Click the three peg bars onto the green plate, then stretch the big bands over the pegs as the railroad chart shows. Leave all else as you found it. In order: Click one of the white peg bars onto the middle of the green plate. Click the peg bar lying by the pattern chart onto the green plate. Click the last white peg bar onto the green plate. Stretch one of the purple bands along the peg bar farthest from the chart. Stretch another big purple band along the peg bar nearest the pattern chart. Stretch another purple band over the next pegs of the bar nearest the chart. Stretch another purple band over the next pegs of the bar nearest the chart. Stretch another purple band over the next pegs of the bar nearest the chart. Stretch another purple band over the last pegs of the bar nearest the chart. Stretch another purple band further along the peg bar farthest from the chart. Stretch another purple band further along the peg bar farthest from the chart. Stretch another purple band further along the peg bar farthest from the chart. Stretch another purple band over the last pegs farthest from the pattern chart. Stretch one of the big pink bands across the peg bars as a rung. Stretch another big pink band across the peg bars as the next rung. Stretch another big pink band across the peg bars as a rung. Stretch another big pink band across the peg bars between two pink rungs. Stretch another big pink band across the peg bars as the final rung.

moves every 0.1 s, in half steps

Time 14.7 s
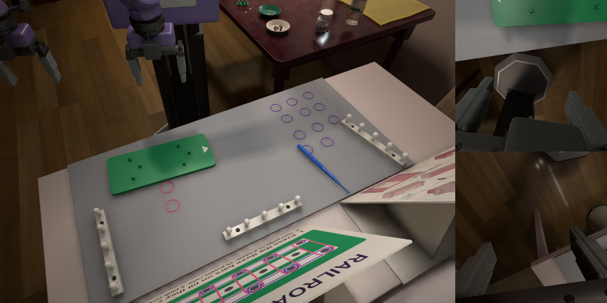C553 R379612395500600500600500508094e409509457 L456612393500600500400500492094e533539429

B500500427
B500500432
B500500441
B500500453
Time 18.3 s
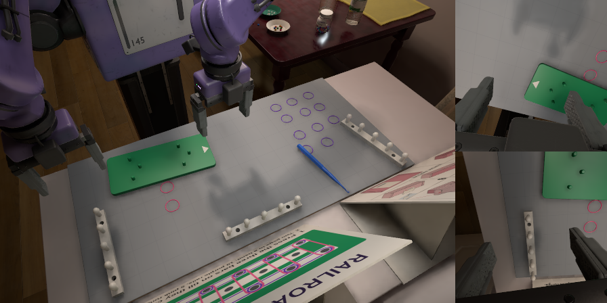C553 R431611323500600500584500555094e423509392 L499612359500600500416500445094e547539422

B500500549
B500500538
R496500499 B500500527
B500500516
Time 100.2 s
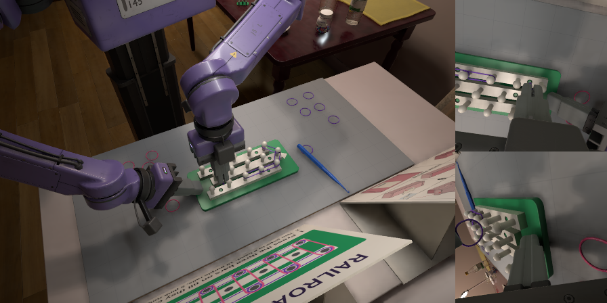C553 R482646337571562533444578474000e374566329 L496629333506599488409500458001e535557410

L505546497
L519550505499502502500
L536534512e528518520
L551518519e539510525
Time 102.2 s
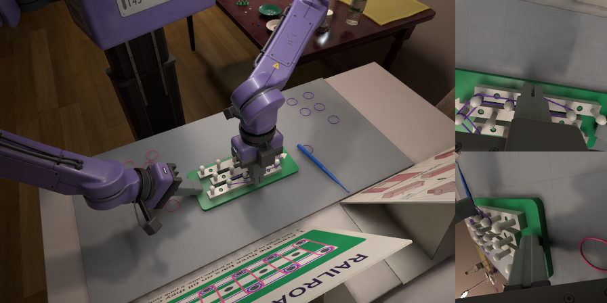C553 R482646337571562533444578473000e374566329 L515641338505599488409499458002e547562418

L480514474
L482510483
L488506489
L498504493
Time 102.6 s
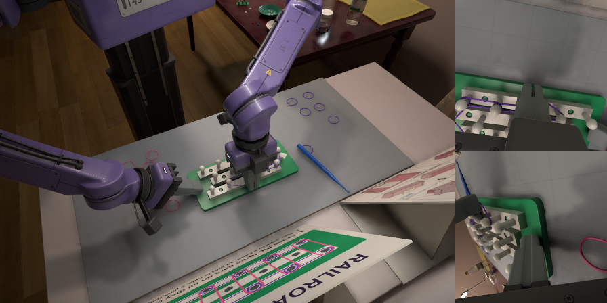C553 R482646337571562533444578473000e374566329 L512642336506599488409500458002e543563416

hold
hold
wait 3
L502502494500500500510
L502502494500500500508e499510502
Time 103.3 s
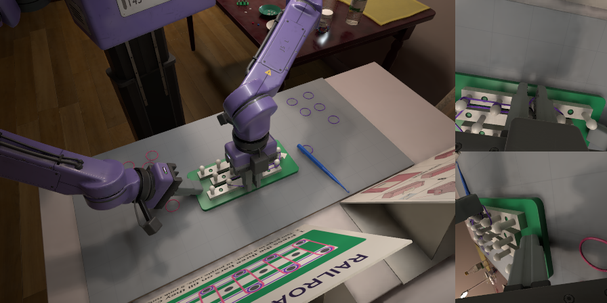C553 R482646337571562533444578473000e374566329 L512642336506599488409500458012e543563415

Le499510502
L501490496
L503472497
L507448504
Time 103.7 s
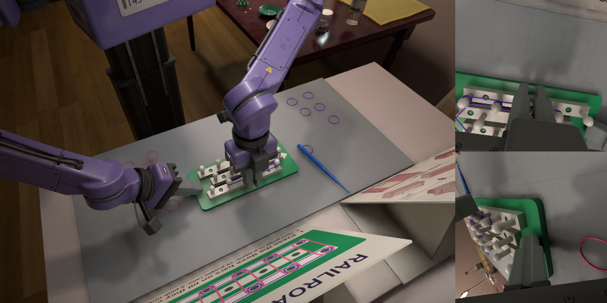C553 R482646337571562533444578474000e374566329 L512639336506599487409500458009e543563416

L514432518
L534444546e553460543
L553474576e573476569
L567504598e581490587
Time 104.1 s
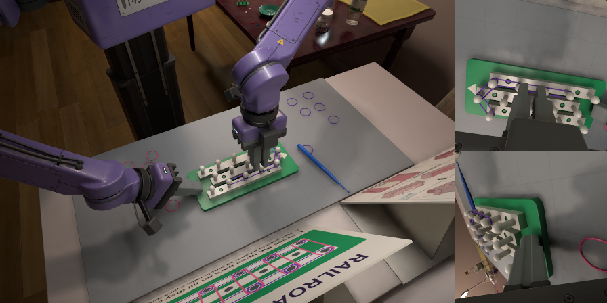C553 R482646337571562533444578474000e374566329 L518631344506599487409500458009e551557422

L575520608e580498599
L575522608e572502605
L573528610
L573528610
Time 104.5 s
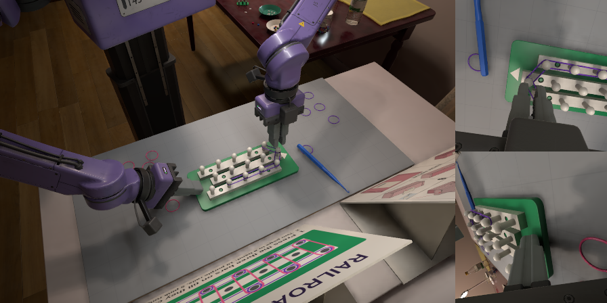C553 R482646337571562533444578474000e374566329 L530634363506599487409500458009e563557439

L575530610e546504615
L575528610e539508622
L575528608e530508624
L572526605e520504621
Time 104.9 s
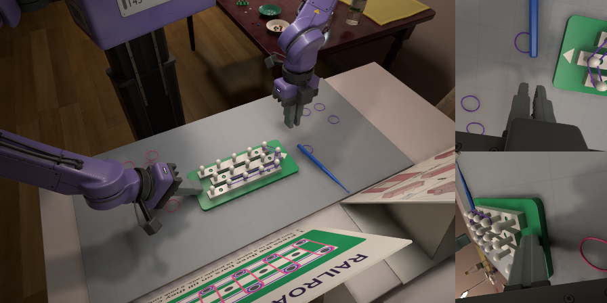C553 R482646337571562533444578474000e374566329 L542638381506599487409500458009e570557459

L567524600e511506617
L560528588
L551534573
L536542551
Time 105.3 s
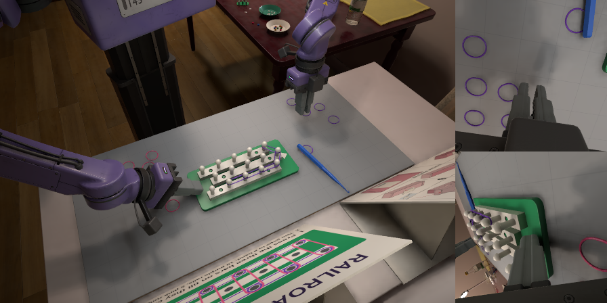C553 R482646337571562533444578473000e374566329 L552643396506599487409500458009e572558477

L523548531
L511546513
L505538503
L502524499
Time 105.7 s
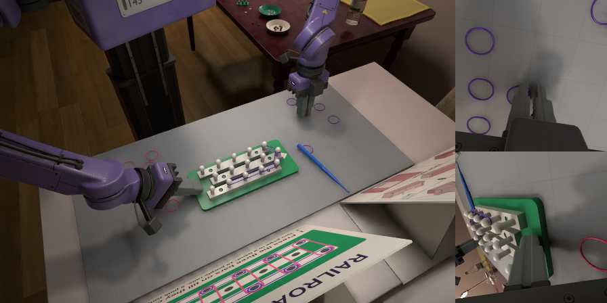C553 R482646337571562533444578473000e374566329 L554650399506599488409500458009e571560480

hold
hold
L503506497500500500497
hold
hold
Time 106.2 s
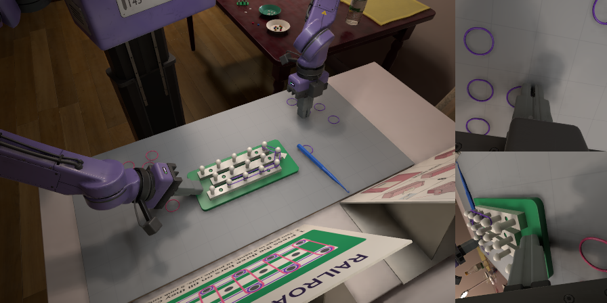C553 R482646337571562533444578473000e374566329 L554650400506599487409500458003e571561479

L501506496499500502497
hold
hold
hold
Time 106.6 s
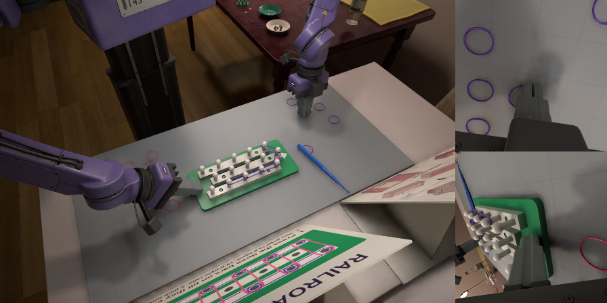C553 R482646337571562533444578473000e374566329 L554650400505599487409500458001e571561480

hold
L503504497500500500505
L506492500
L512476501
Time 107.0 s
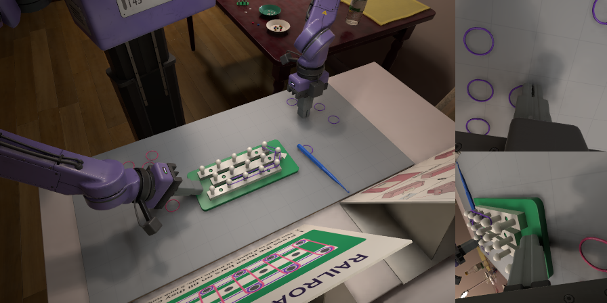C553 R482646337571562533444578473000e374566329 L554650400505599487409500458001e571560480

L521464506
L530460510
L542456515
L545448516
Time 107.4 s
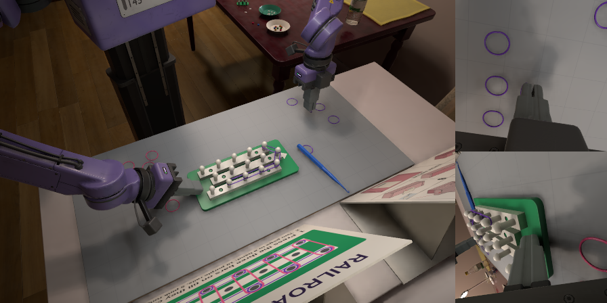C553 R482646337571562533444578474000e374566329 L558643402506599487409500459001e571558485

L515444491e497488510
L472446458e506488469
L432452427e510488420
L414454409e511482395
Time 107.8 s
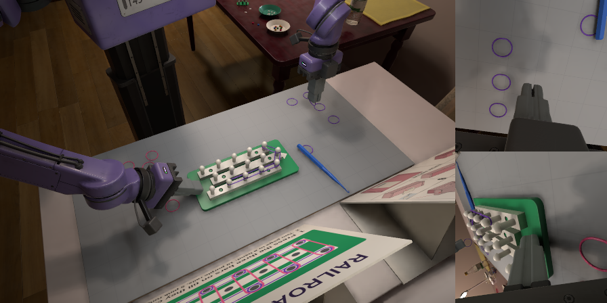C553 R482646337571563533443578473000e374566329 L556634397506599487409500458001e571555482

L405460403e504482383
L402468400e495484377
L400482400e484490370
L401494398e473496365
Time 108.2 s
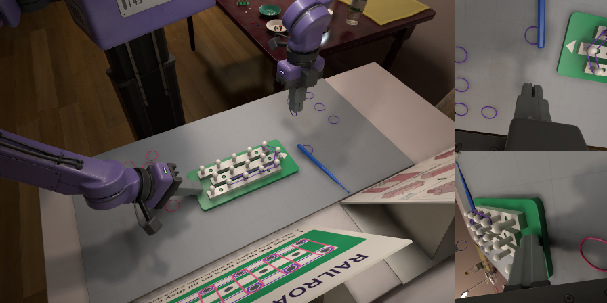C553 R482646337571562533444578473000e374566329 L540628381506599488409500458001e571552461

L399500397e462500368
L399504397e451504370
L399506397e442508375
L401506398e432508381
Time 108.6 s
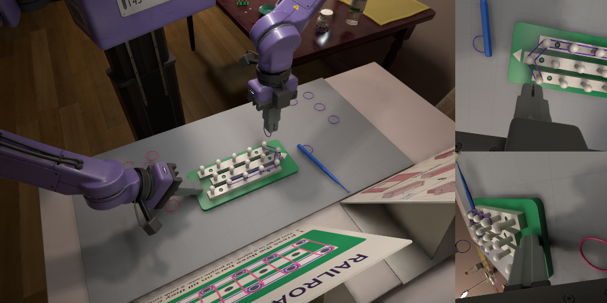C553 R482646337571562533444578473000e374566329 L523628364506599488409500458001e564552439

L399508397e422510387
L399508397e412514392
L399508397e403516398
L401506398e398520409
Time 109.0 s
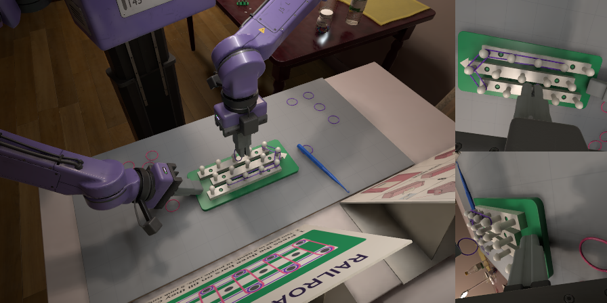C553 R482646337571562533444578473000e374566329 L505629347506599488409500458001e549554420

L407506404e393520418
L417506412e396522432
L434506429e415520453
L452506446
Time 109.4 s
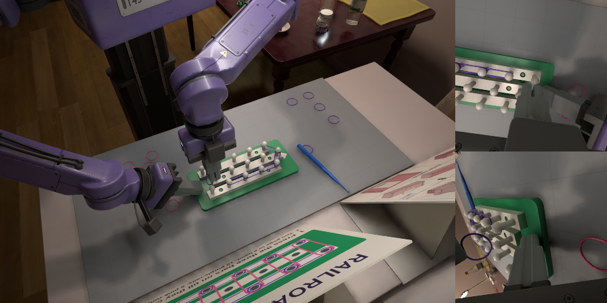C553 R482646337571562533444578474000e374566329 L490629333506599488409500458001e532557408

L474504466
L490502481
hold
hold
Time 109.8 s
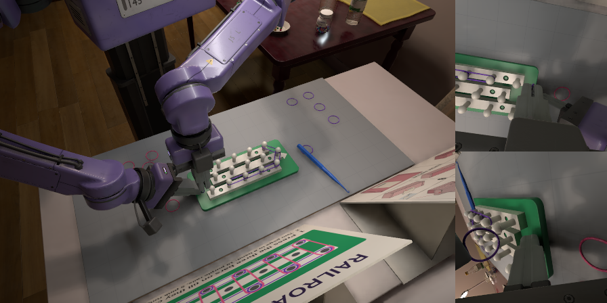C553 R482646337571562533444578474000e374566329 L486629329506599487409500458001e527559406

hold
hold
hold
hold
